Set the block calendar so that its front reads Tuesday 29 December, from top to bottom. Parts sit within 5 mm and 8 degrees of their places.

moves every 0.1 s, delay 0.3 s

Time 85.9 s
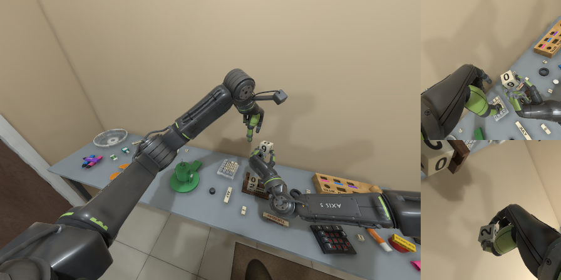C536 R552597356542475587412511546024t515519624i515570625m507545562r490542556l478542551e611562270 L541576357510599493440500420036t515489624i515418626m506456574r490460566l479461560e465571322 E517536

R499499498501498498500
R502500499
hold
L502501499
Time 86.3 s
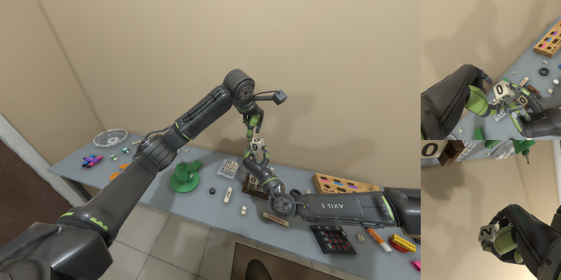C536 R544593354527465590410524537024t515519624i515570625m507545562r490542556l478542551e611560270 L541576357510599493440500420036t515489624i515418626m506456574r490460566l479461560e465571322 E517536

L507504499
L511508499500499501500t500499500
L511512499t500494500i500505500m500500499r500500499l500500499
L507513498t500499500i500499500m500500501r500500501l501500500
L504512497t500495500i500504500m500500499r500500499
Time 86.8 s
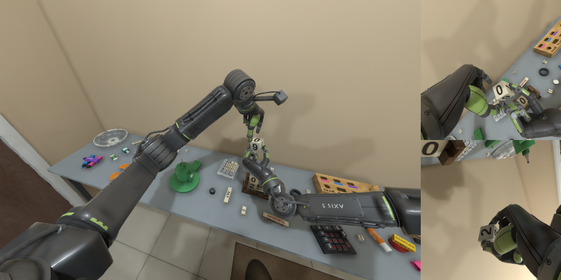C536 R544593354527464589410524537024t515519624i515570625m507545562r490542556l478542551e611560270 L542577357510599493439500420036t515489624i515418626m506456574r490460566l479461560e466572322 E517536

L503509497t500496500i500505500m500500501r500500501l500500501
L503508498i500505500
L503506498t500496500i500506500
L502504498t500496500i500506500
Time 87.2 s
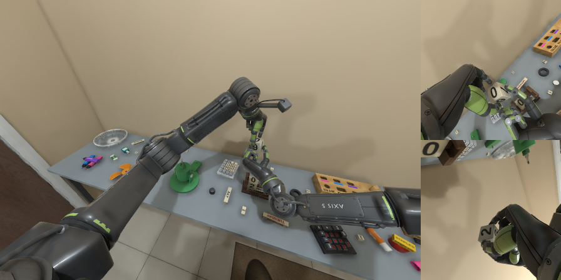C536 R544593354527465589410524537024t515519624i515570625m507545562r490542556l478542551e611560270 L545581357509599493440499420033t515486624i515420626m506456574r490460566l479461559e467574321 E517536

Lt500496500i500507500
Lt500496500i500502499
Lt500498500i500505499
Lt500494499i501509498m500500498r500500498l501500498
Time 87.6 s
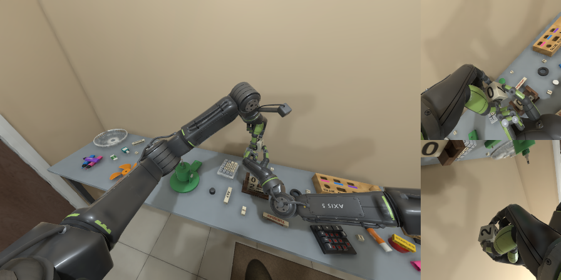C536 R544593354527465589410524537024t515519624i515570625m507545562r490542556l478542551e611560270 L546584356509599493440500420024t515481624i515427626m506457575r490460566l478461560e468576321 E517536

Lt500490498i501513498m500500497r500500497l501500497
Lt500488497i501513497m500500497
Lm500500497r500500497l501500497
Rt502509499i501491498 L501500499t501489498m500500497r500500497
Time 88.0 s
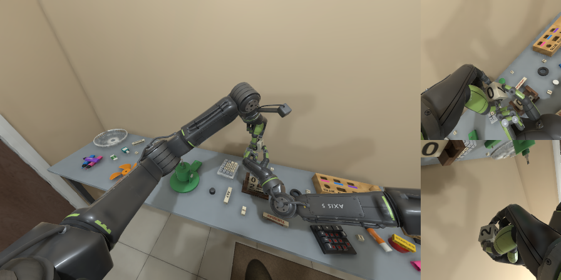C536 R544593354527465589410524537024t515519624i515570625m507545562r490542556l478542551e611560270 L546584356509599493440500420022t515480625i515428626m506456574r490460566l479461560e467576321 E517536

R501499499t500503500i500497500 L501498499m500500497l501500498
R502497499t500499500i500501500 L501497499m500500497r500500497l500500498
R502498499t500497500i500503500
Rt500495500i500505500 Lm500500497r500500497l500500498
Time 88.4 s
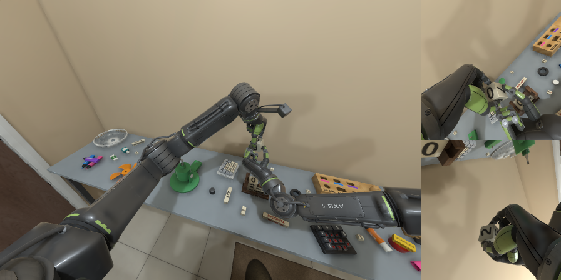C536 R544593354527465589410524537024t514519624i515570625m507545562r490542556l478542551e611560270 L546584356509599493440500420021t515479624i515429625m506456570r490460562l479461556e467576321 E517536

Rt500491500i500511500m500499505r500500503l500499504
R500502497t501495500m500498507r500499504l500499503 Lm500500497r500499498l500499498
R498506490i500506500m500499508r500498507l501498506
R496511480m499499507r500500504l500500503
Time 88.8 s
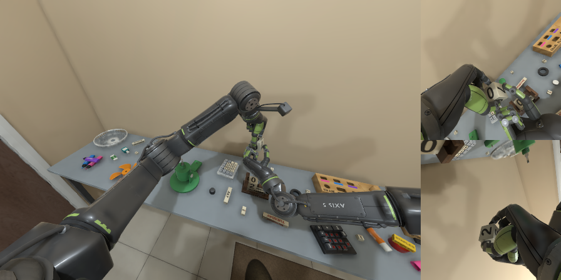C536 R545592354527465589410524537028t514516624i515573625m507545562r490542556l478542551e611560270 L546583356509599493440500420022t515479624i515429625m506456567r490460559l479461554e468575321 E517536

R494515471499501502500t500501500r500500504l500500503e491511508 Lt500488498m500499498r500499499l500499499
R495515467498502505500t500506500i500495500m500500503r500499504l500499504e492513507
R505510472496505514500e495516503
R517505481493509523500i500495500l501499502 Li502512498r499499499l500499499
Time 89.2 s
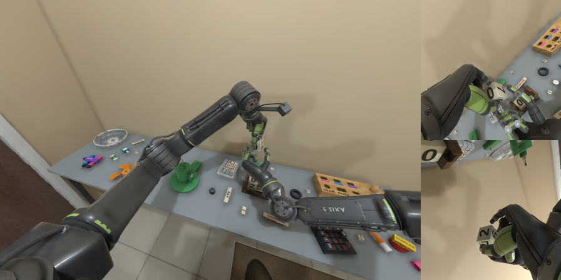C536 R543595350527465589410524537037t515511624i515582625m507544571r490541562l479540556e612562270 L546583356509599493440500420022t515479624i514429625m506456564r490459558l479460552e468575321 E517536

R523503486491511528500t500504500i500495500
R524500489491511529500t500503500
R525499491491511529500t500503500i500497500e503508495
R526499492491511529500t500503500i500496500e504503495
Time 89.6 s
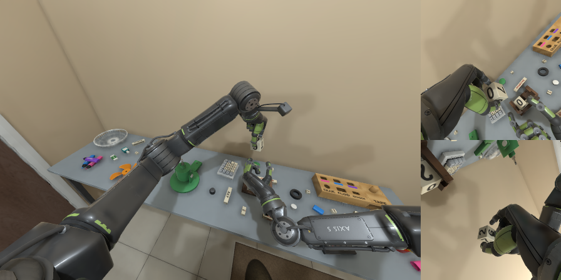C536 R546599339540478589410509543030t515516624i515578625m507544574r490540566l478539560e614568267 L546583356509599493440500420022t515479624i515429625m506455563r490458557l478459551e468575321 E517536

R526499492491511529500t500502500i500499500e504503494
R527498493491512529500t500504499i500495499r500500499e506501493
R528498493491512528500t499500500i500501500r500501500e504498494
R528499493491511528500t500499500e507495491
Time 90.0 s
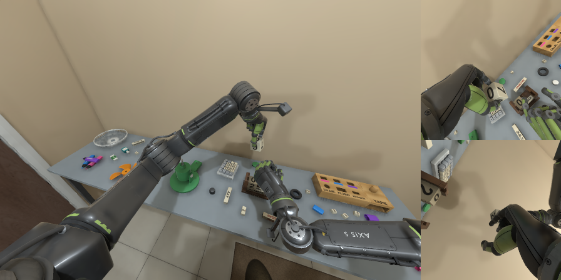C536 R557600335557513581422479558024t515519624i515573626m507544574r490540566l479539560e620571260 L546583357509599493440500420022t515479624i515429626m506455563r490458556l478458551e468575321 E517536

R528499493491511529500
R529498493491511529500t500499500 L502501499
R529499493491511529500 L507506501501498501500
R530500493491512529500 L513513502501496503500
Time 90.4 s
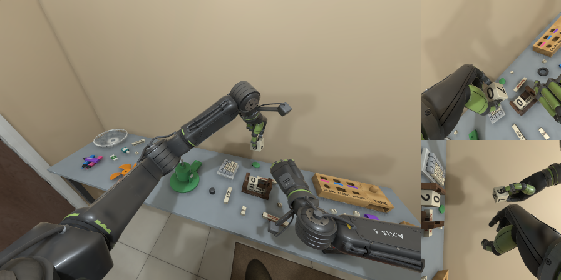C536 R568600332557549566447460575022t515521624i515572625m507544574r490540566l479539560e626570250 L546583357509599493440500420022t515479624i515429626m506455563r490458556l478458551e468575321 E517536

R531500493491511529500 L519522495502492507500
R531500493491511529500e504489487 L523530487503489509500
R531501493490511529500 L528539481503487511500
R530501493490511529500 L530544480503486512500e524504490
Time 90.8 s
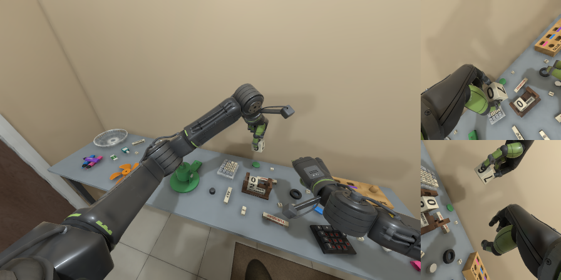C536 R580600329538579548481456588023t515520624i515573626m507544574r490541566l479539560e632568237 L548586357507600494443499418022t515479624i515429626m506455563r490458556l478458551e470575321 E517536

R531502493491511529500 L526544482504488510500e517495494
R529502493491511528500 L518541488503491507500e508495497
R526503493491510526500 L510536494501495504500e499497501
R523502494493508523500 L504528498e490502504
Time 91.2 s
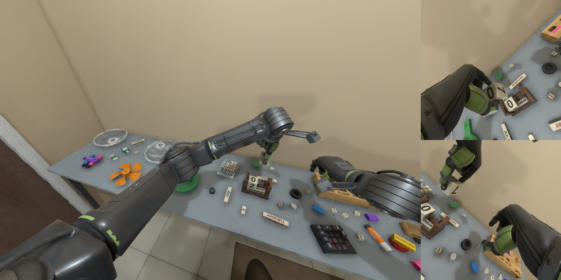C536 R591601326506595531514468594023t515520624i515573626m507544574r490541566l479539560e636564225 L559602351492600498460495409022t515479624i515429626m506455563r490458556l478458551e484577316 E517536

R519502494494507519500 L500516499e487504506
R514502495495505514500 Le487502506
R509502496497503508500
R504501498 L502500499
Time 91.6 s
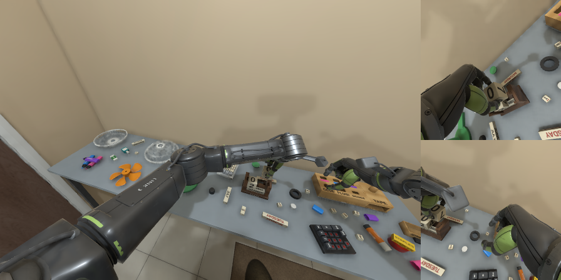C536 R602602323473594521536490593023t515520624i515573626m507544574r490541566l479539560e636563217 L563617348485599500468495405022t515479624i515429626m506455563r490458556l478458551e489575314 E517536

hold
hold
hold
hold
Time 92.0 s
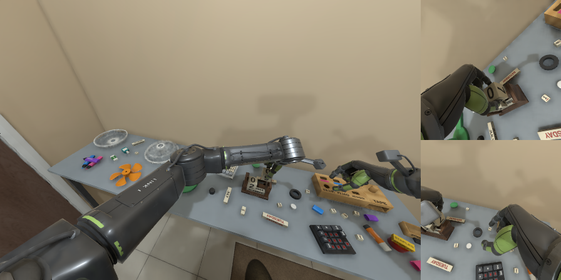C536 R605602322462591518542500591023t515520624i515573626m507544574r490541566l479539560e636563215 L563619348485599499468495405022t515479624i515429626m506455563r490458556l478458551e488575314 E517536

hold
R501502499
hold
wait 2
L497506498501500500500e483501508
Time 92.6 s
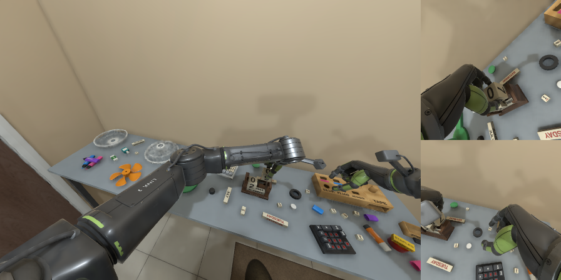C536 R605602322462591518542499591023t515520624i515573626m507544574r490541566l479539560e636563215 L563619348485599499468495405022t515479624i515429626m506455563r490458556l478458551e488575314 E517536

L493511496502500500500e477499511
L493511496e478500510
L496509497501500500500
L499508499
L502507499500500500500
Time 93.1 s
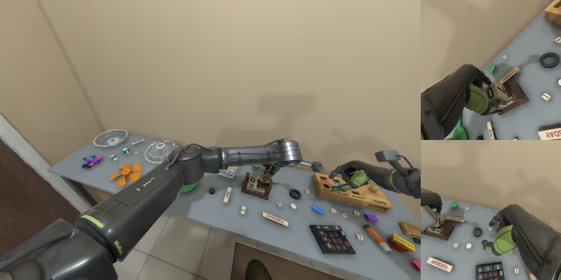C536 R605602322462591518542499591023t515520624i515573626m507544574r490541566l479539560e636563215 L561621348485599501468496405022t515479624i515429626m506455563r490458556l478458551e486575315 E517536

L504505498
L506504497
L504504498
L502506499
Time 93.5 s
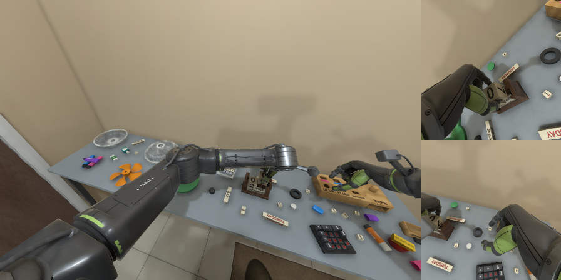C536 R605602322462591518542499591023t515520624i515573626m507544574r490541566l479539560e636563215 L560624347486599502468497405022t515479624i515429626m506455563r490458556l478458551e485576316 E517536

L500511500
L501515500
L501519500
L501520499
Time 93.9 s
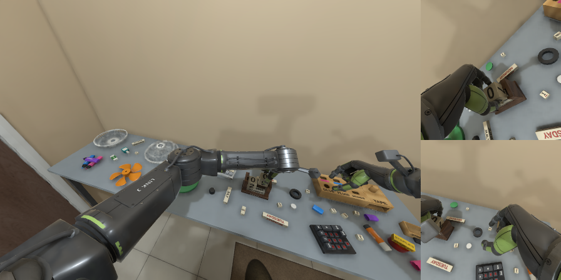C536 R605602322462591518542499591023t515520624i515573626m507544574r490541566l479539560e636563215 L561626347486599502468497405022t515479624i515429626m506455563r490458556l478458551e486577315 E517536

L502516500
L502510502
L502506501
L501504500
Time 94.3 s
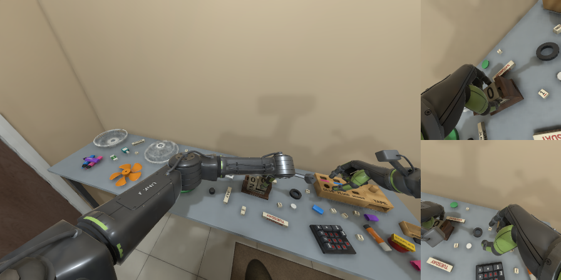C536 R605602322462591518542499591023t515520624i515573626m507544574r490541566l479539560e636563215 L561633347486599501468497405022t515479624i515429626m506455563r490458556l478458551e485581314 E517536

hold
hold
hold
R494509494 Lt501494499i501506499
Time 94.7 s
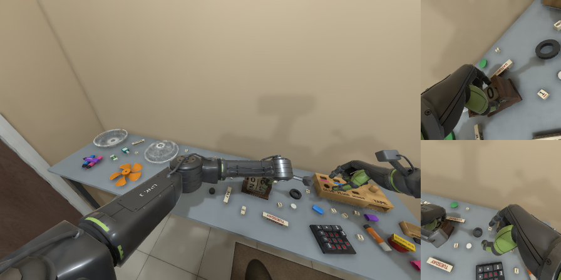C536 R605602322462591518542499591023t515520624i515573626m507544574r490541566l479539560e636563215 L561636347486599501468497405022t515479624i515429626m506455563r490458556l478458551e486583313 E517536

R486518489 Lt500501500i500501500
R480525485 Lt500502500i500498500
R476529482 Lt500504500i500496500
R472534479 Lt500507500i500491500m500501503r500501502l500501501
